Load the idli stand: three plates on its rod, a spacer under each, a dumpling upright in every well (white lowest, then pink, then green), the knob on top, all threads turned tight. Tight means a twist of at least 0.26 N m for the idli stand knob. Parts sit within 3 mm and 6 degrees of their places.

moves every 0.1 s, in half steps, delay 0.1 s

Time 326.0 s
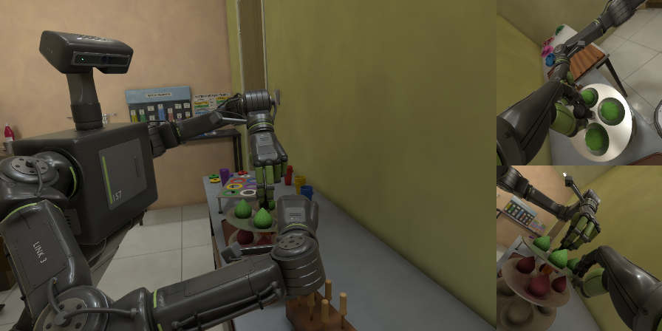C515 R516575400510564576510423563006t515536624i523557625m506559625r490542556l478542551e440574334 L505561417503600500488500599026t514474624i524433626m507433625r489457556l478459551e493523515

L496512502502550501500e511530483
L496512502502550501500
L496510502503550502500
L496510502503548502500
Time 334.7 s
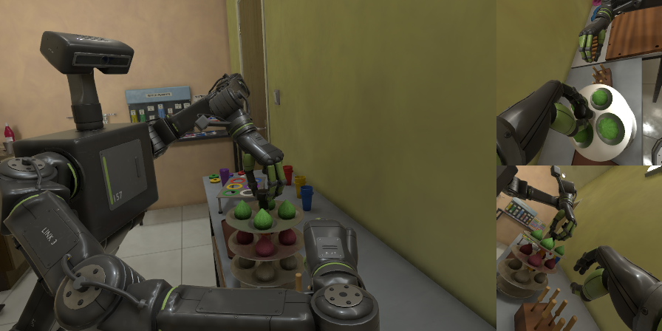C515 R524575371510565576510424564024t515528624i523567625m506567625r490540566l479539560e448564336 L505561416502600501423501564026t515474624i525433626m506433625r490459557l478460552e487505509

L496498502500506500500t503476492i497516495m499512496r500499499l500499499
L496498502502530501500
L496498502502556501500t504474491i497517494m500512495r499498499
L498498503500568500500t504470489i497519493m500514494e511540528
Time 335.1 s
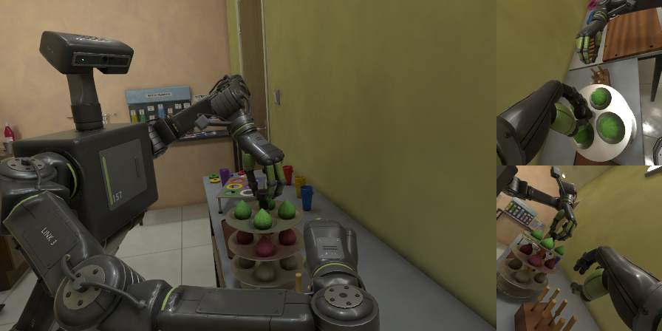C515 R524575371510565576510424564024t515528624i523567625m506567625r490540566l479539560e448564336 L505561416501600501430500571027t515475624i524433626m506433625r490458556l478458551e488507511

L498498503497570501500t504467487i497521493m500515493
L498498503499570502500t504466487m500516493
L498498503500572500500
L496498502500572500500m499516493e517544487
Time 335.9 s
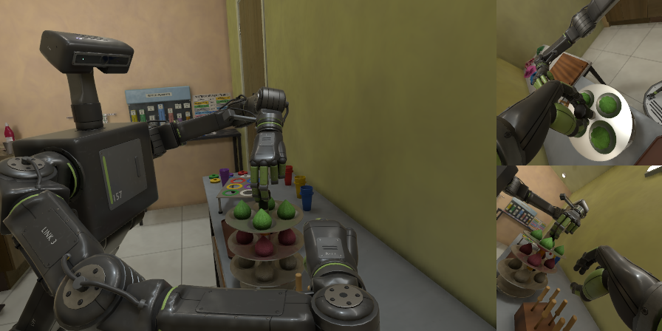C515 R524575371510565576510424564024t515528624i523567625m506567625r490540566l479539560e448564336 L505561417502600501525499597026t516475624i525433626m506433625r490457555l478458550e494525511

Lt501472490i497519494m500512495
Lt501469488i497520493m500513494
Lt501465486i497522492m499515493
L498498503500498500500t501468488i497520493m499513494
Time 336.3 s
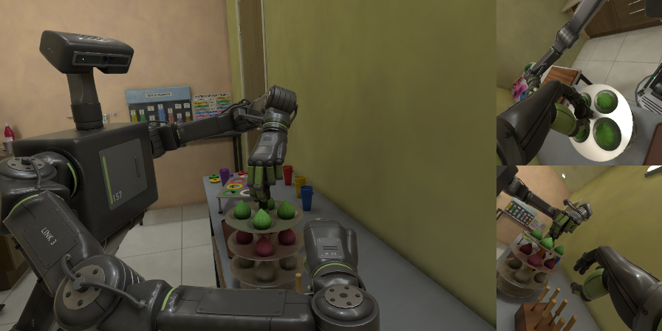C515 R524575371510565576510424564024t515528624i523567625m506567625r490540566l479539560e448564336 L505561417502600500542499591026t517475624i524433626m506434625r490457555l478458550e495528508

L498498503500492500500t500473491i498518495m500511496e497490505
L498498503500486500500t500482495i499512497m501507498
Lt500495499i499503499m500502499
R498496503 Lt501501500i499499500m499499500
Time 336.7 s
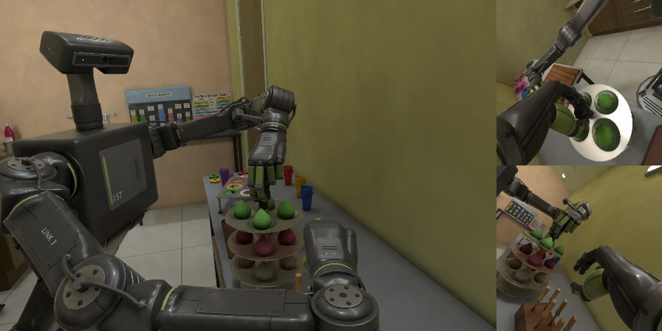C515 R524575371510565576510424564024t515528624i523567625m506567625r490540566l479539560e448564336 L505561417502600500537499593027t516475624i525433626m506433625r490457555l478458550e495526509

Lt501503500i499497500m499497500
Lt501504500i500494500m500495500
Lt500507500i500491499m501491500r500501502l500501501
Lt499505500i500494499m501494500r500502506l501502505
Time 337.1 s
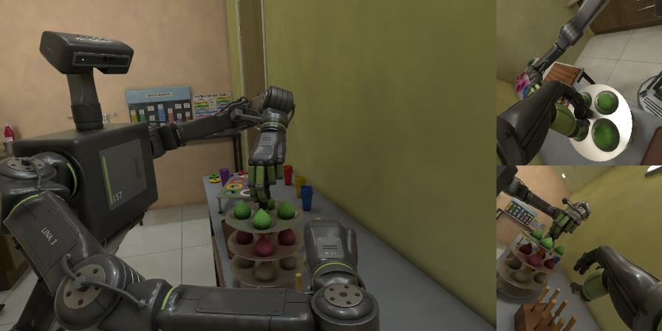C515 R524575371510565576510424564024t515528624i523567625m506567625r490540566l479539560e448564336 L505561417502600500536499593034t516478624i524429626m505430625r490457555l478458550e495526509

Lt499502500i500498500r501504506l501503505
R497498505 L499498502501494498500i500501500r500502506l501501506
R495498511504496500500 L499498502501476498500m500501500r500500505
R493498519510494499500 L498498503498454499500
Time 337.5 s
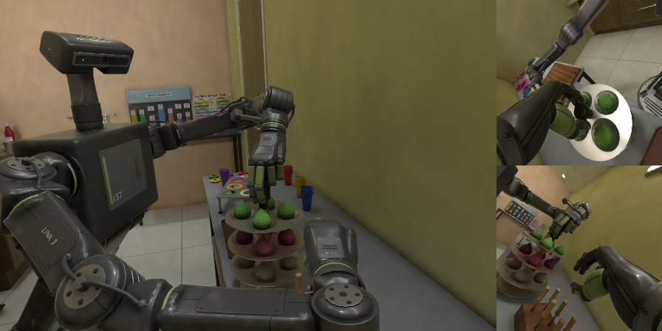C515 R524575371510565576510424564024t515528624i523567625m506567625r490540566l479539560e448564336 L505561417502600501534499594044t516483624i524424626m506424625r490460562l478461556e495526509

R493498531513490499500 L498498503498432499500r500500502l500500502e483460532
R492500540515488498500 L496496502500418500500e476436523
R490500546520486498500 L496496502500414500500
R488502545520484498500 L497498501500414500500
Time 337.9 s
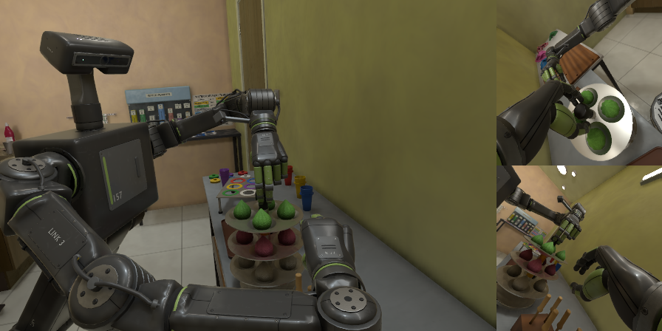C515 R523575377505557582505418557024t515528624i523567625m506567625r490540566l479539560e450566340 L505561417502600501489499599043t515482624i524424625m506425625r490460566l478461559e491517515

R490502543517486499500 L498498499499412502500
R490500543514490500500 L498498499499410502500e479438458
R486498541510492499500 L497498501500406500500
R484496540 L497498501500402500500
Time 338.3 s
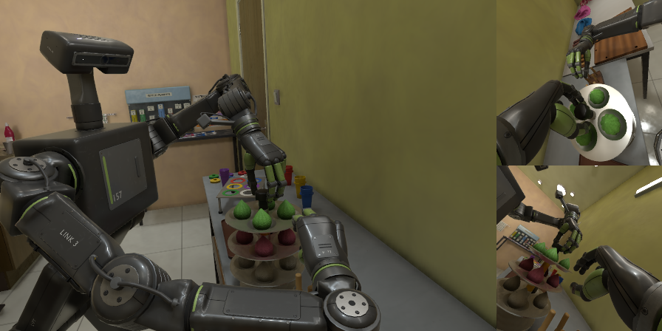C515 R521575386497546589500411546024t515528624i523567625m506567625r490540566l479539560e453570346 L505561417501600502431499573043t515482624i524424625m506425625r490460566l478461559e486504511

R484498540503498499500e489532510 L498496499498398499500e480454412
R484500540e487536513 L500498500500396500500
R485498538e487528509 L497498501500402500500
R487496532 L497498501500422500500
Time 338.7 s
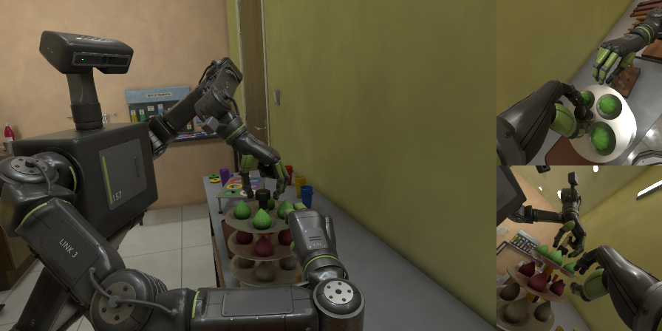C515 R517575395495543590498410543024t515528624i523567625m506567625r490540566l479539560e451577348 L505561417500600501400500507043t515482624i524424625m506425625r490460566l478461559e482493493

R488498526 L497498501500446500500
R492498516 L498500503502472501500
hold
L498498503500500500500
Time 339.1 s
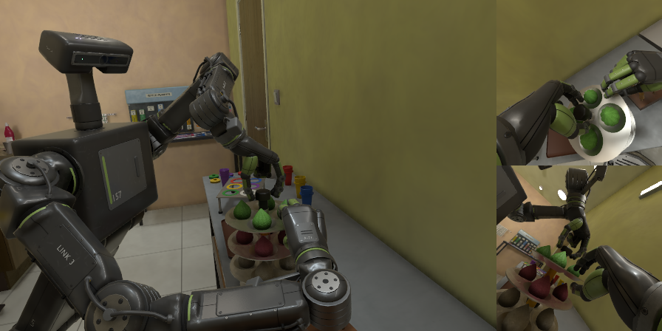C515 R516575400495543590498410543024t515528624i523567625m506567625r490540566l479539560e448581348 L505561416500600501406500465043t515482624i524424625m506425625r490460566l478461559e480492482

Rt500504500i500496500m500496500 Lt500495500i500505500m500505500
hold
Ri500496500m500496500 Lt500495500i500505500m500505500
Rt500503500i500496500m500496500 Lt499496500i500505500m500505500
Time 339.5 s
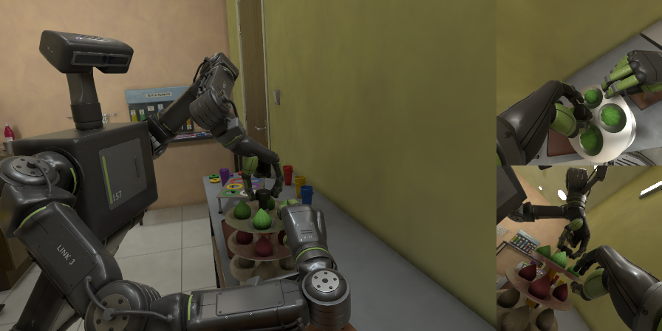C515 R516575400495543590498410543018t515530624i523564625m506564625r490540566l479539560e448581348 L505561416500600501406500465036t516479624i524428625m506429625r490460566l478461559e480492482

Ri500496500m500496500 Lt499499500i500505500m500505500
Rt500503500i500496500m500496500 Lt500501500i500505500m500501500
Rt500503500i500496500m500496500 Lt500498500i500501500m500501500
Rt500503500i500496500m500496500 Lt500491498i499502499m500503498r500500499l501500499
